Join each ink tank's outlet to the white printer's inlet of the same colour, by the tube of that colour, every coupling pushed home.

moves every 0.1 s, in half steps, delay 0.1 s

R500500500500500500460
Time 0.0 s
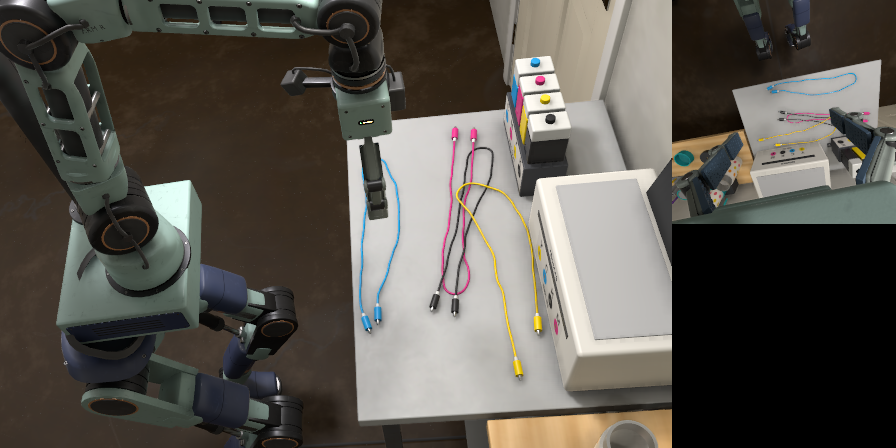C555 R487687397500600500490500600138e399616406

R506508495500508500460
R517518488500518497460
R530534480501532496460
R543546469500546493460
R554558460499554492460
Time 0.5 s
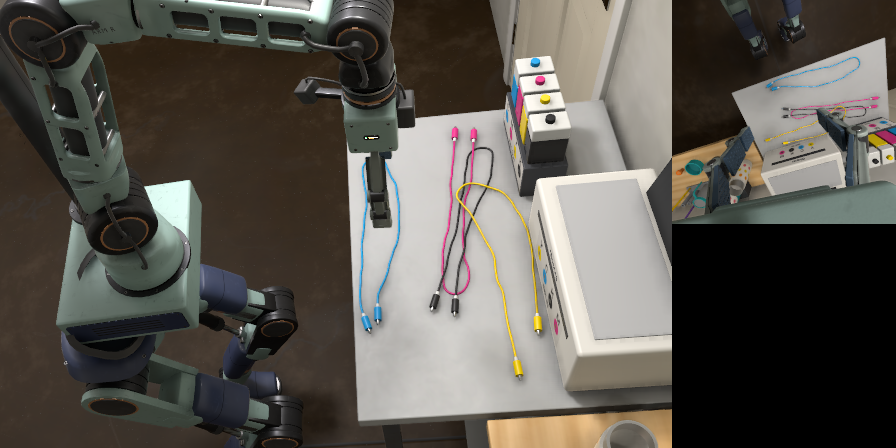C555 R493693393503600500513500599093e404617407

R563568455498556493460
R570578452498558493460
R571586451496556492466
R569590451494556491500
R570592452493554492500
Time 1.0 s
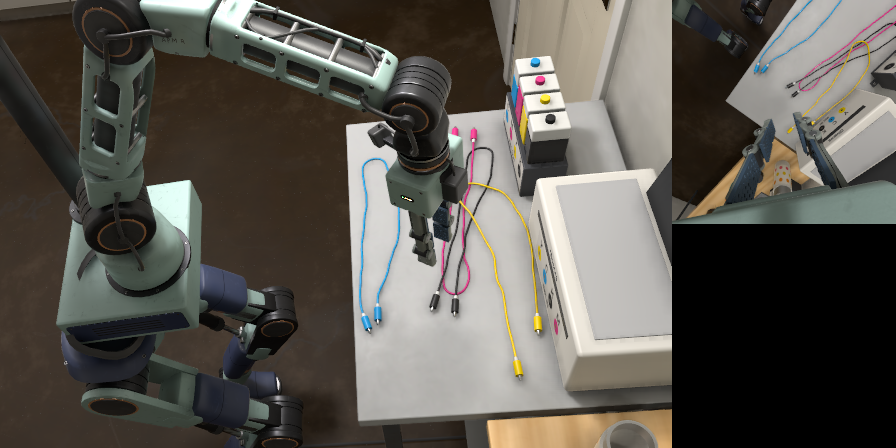C555 R510715380507600494562500579030e425625412

R571594451493556492500
R571592451493556492500
R570592452492556494500
R572594454494556495500
R567590457494554495500
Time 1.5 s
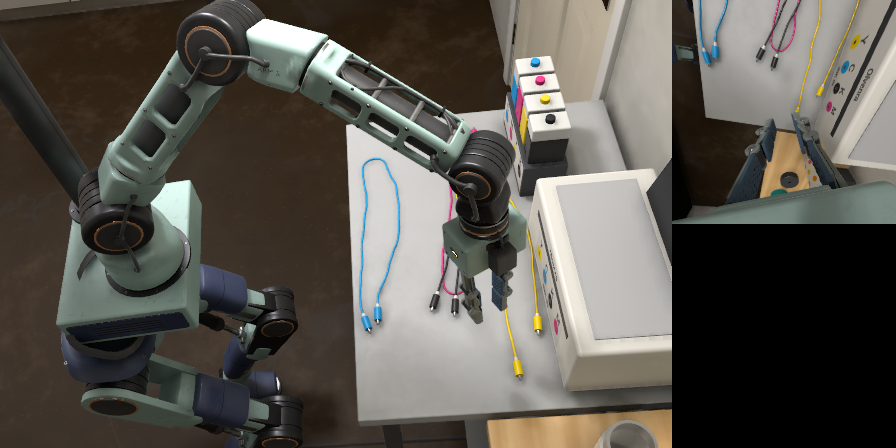C555 R529740367505599484593501537030e451644415

R555580463492552497500e572590506
R539564477492542497500e554576508
R525546486495526496500
R512526491497514498500
hold
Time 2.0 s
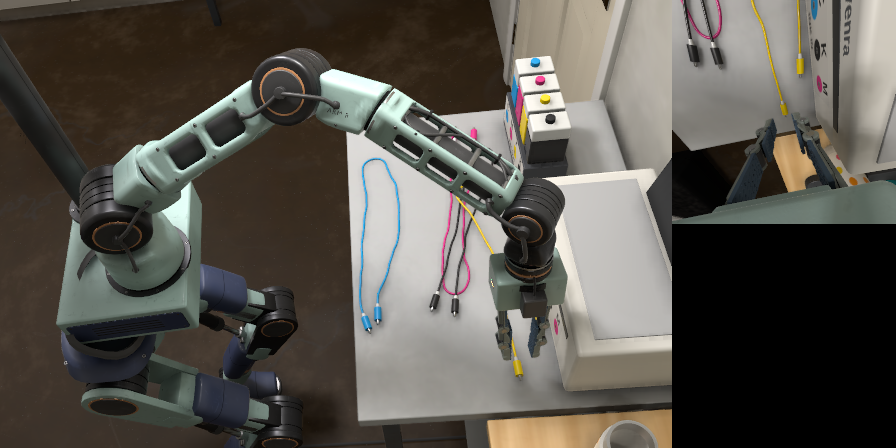C555 R539755360500598479600501505030e464661415

hold
R500500503
hold
hold
R500504500
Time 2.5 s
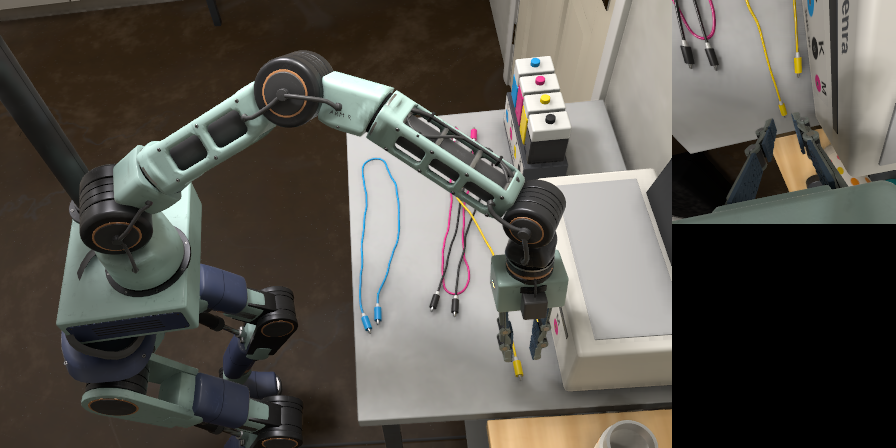C555 R539755360501598478600500505030e464661415

R500524500500502500500
R502546501
R502556501
R500550503
R500538503
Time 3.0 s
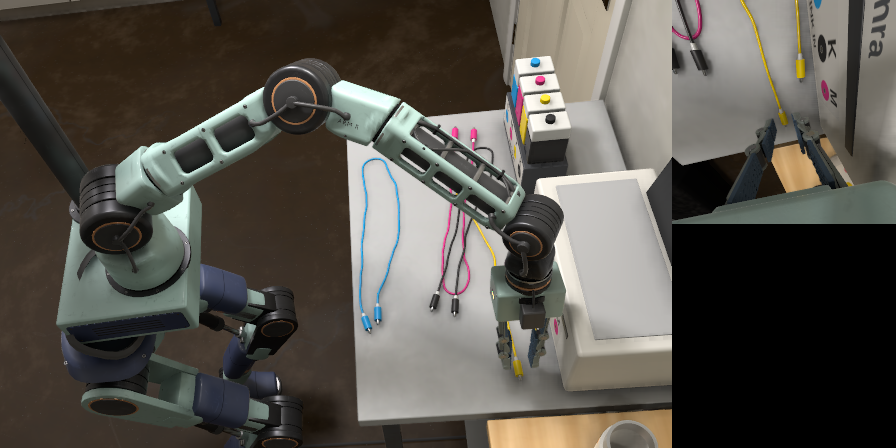C555 R539766361500598478600501504030e467666415

R500524500
hold
R500502500
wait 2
R500502500500500500490
R500502500500500500490
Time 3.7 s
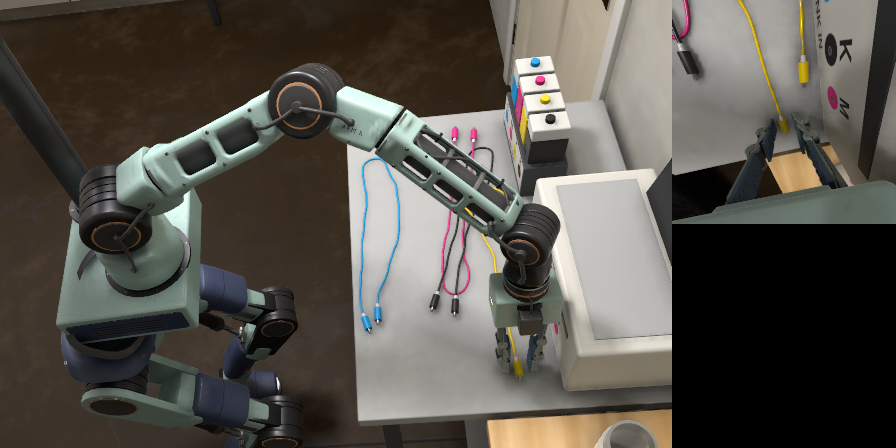C555 R539768361501598478600500504030e467667415

R500502500500500500490
R500502500500500500479
hold
hold
hold
hold
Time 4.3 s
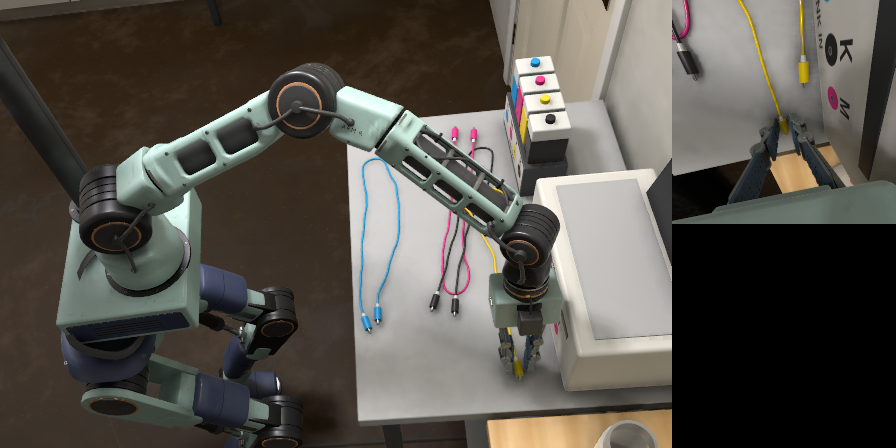C555 R539769361501598478600500504012e467667415

hold
hold
hold
hold
R500492500500498500500
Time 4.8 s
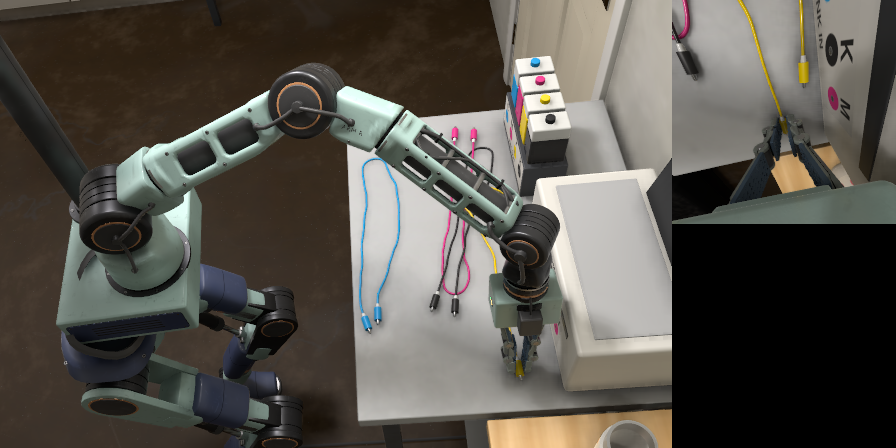C555 R539769361501598478600500504011e467667415

R499480502500494500500
R500468510500484500500
R499456524500472500500
R498452546500464500500
R498460570500462500500
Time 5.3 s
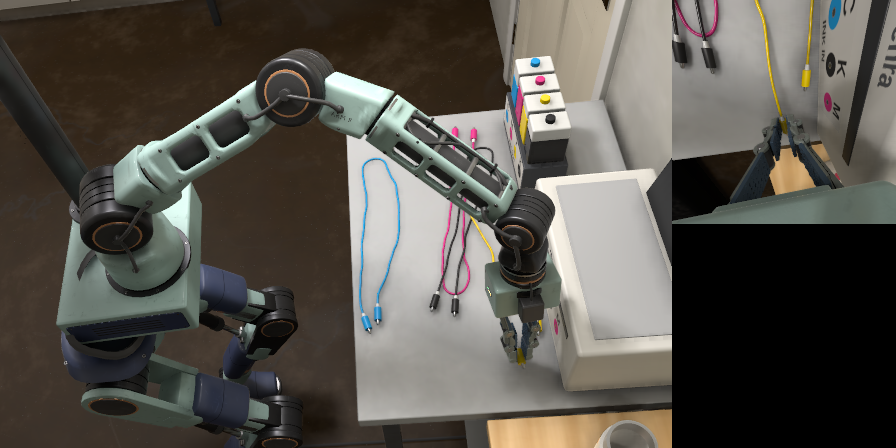C555 R539760366505598479597500523011e462659418

R498474590500462500500
R497484605500460500500
R496492616500460500500
R496498619499460502500e470482547
R497500618502460501500e473488543
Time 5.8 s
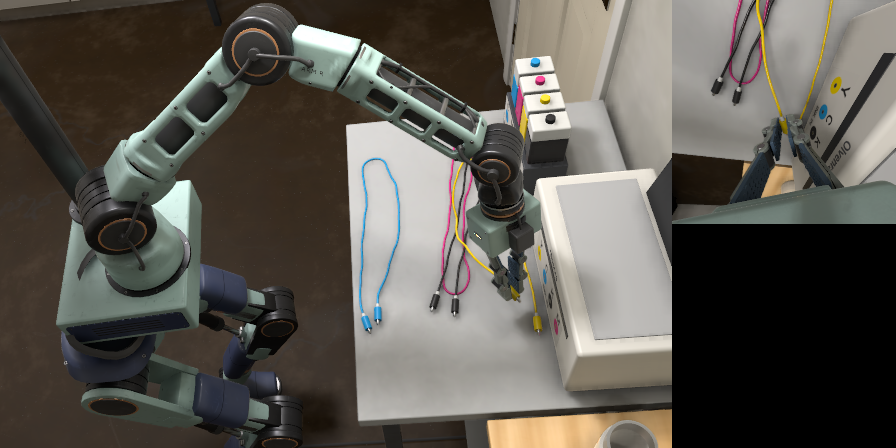C555 R538756395513597482582500557011e453650429

R497502615502460501500e475488534
R497500615502460501500e476490529
R497500618500460500500
R497500618501460498500
R497500618503460500500
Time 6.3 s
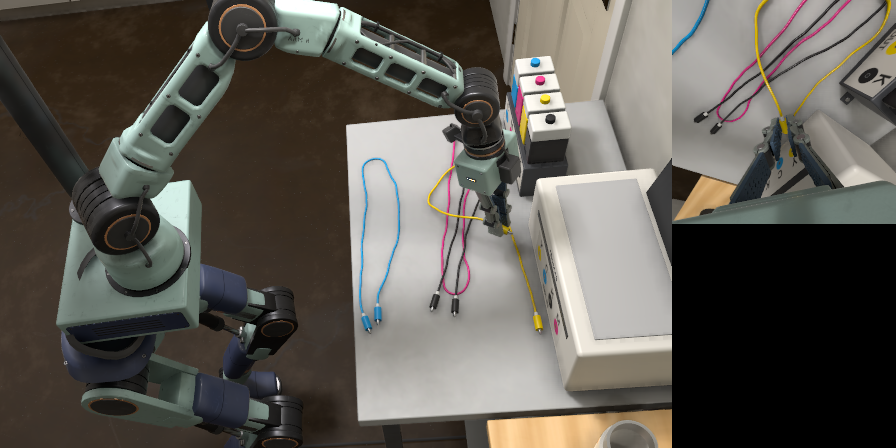C555 R538756427518598488555500584011e447648438

R499498616502460501500
R497500618500460500500
R499504609501460498500
R499508599503460500500
R504510578503462500500
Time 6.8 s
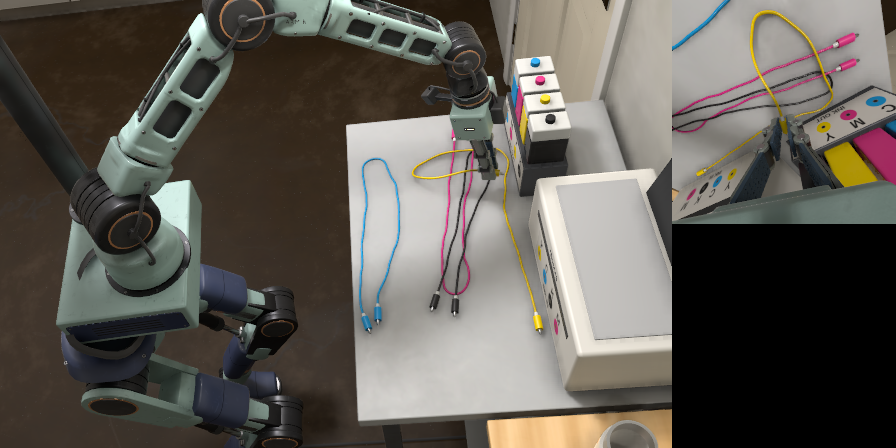C555 R538757457521598496520500598011e445650444

R510512554501464498500
R513512530500472500500
R514508511502484501500
R510502503
R506500499501498498500
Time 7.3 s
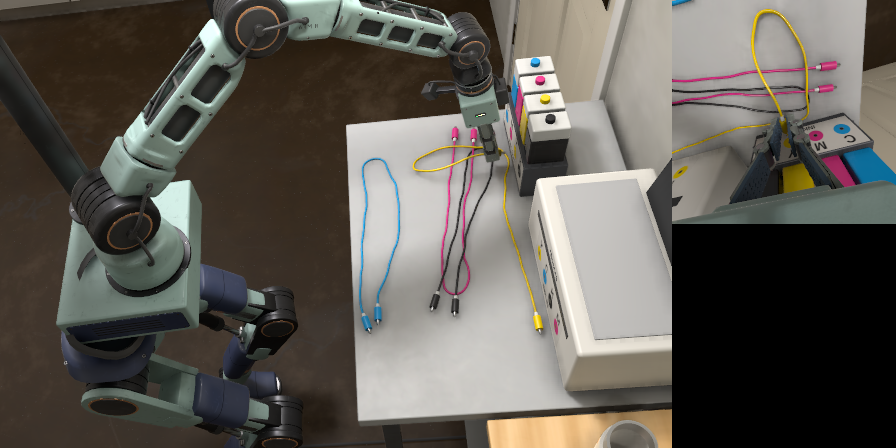C555 R541759464521598501499499600011e449654444

hold
R500500500
hold
hold
R507500500498500499500
R514500501500498497500
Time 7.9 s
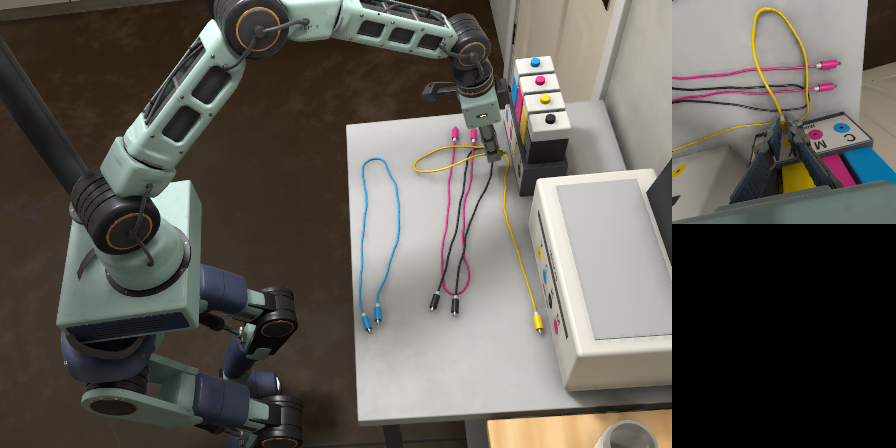C555 R541759464522597501498500600011e449654444

R519500501
R518498499
R518498499
R519500501500500497500
R523498499499500494500
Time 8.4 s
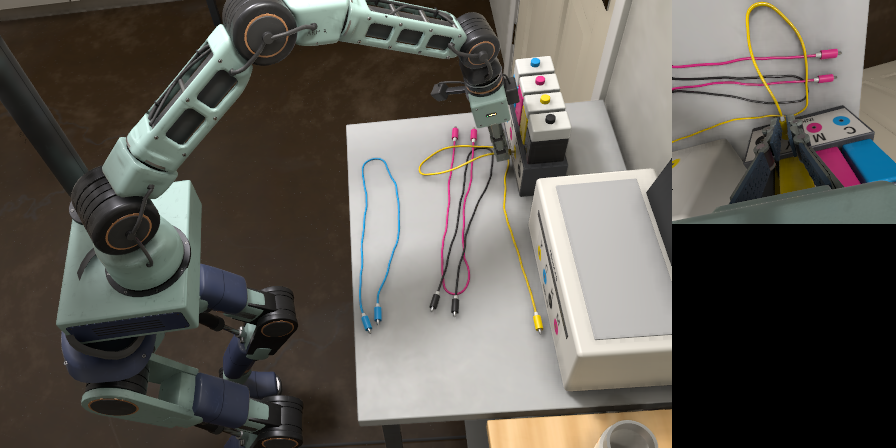C555 R546759465523597501497500600011e451657444

R524496498500500493500
R524494498
R522494497500502493500
hold
R522494497502500491500
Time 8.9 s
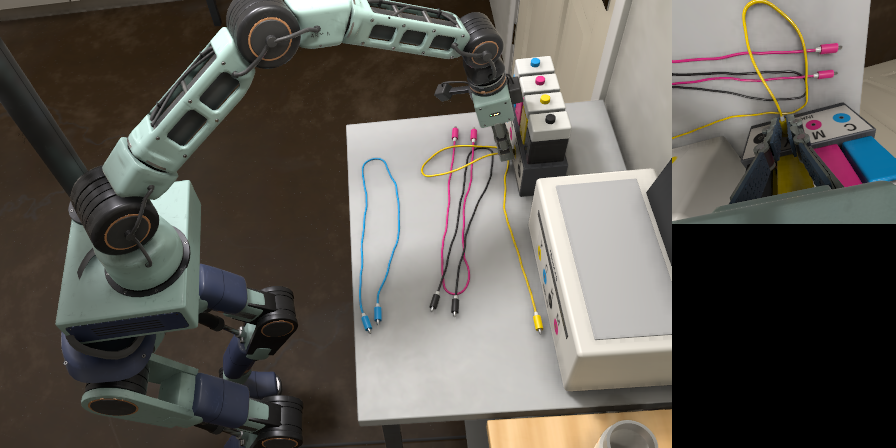C555 R547759465523597501498500600011e452658444

hold
hold
R508498499501502496500
R498500499500502500500
R496500499
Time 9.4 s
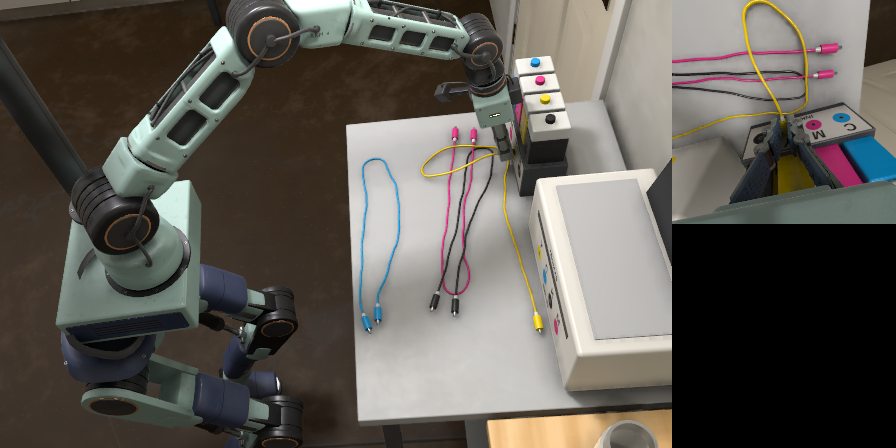C555 R547759465523597501498499600011e452657443

hold
hold
R497500498499500502516
hold
hold
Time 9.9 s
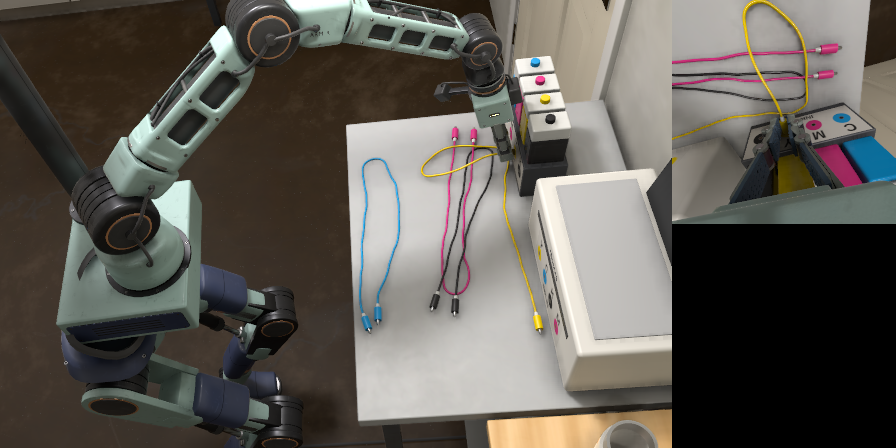C555 R546759464523597501498500600023e452657443

hold
R500496500
R497482500500502500500
R496466499502506501500
R491464486504518501500
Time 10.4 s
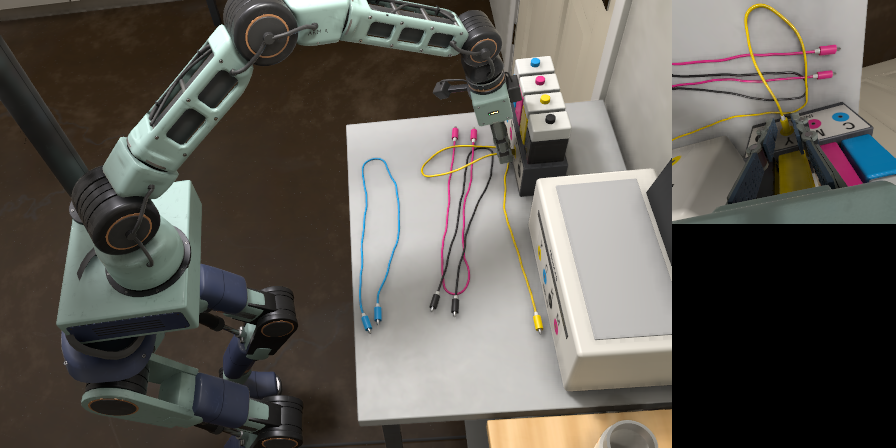C555 R546755464523597501500499600027e450655443

R487474468508530503500
R486484445509542504500
R488492422512550504500
R491498404513550502500e491474471
R495500389513552502500
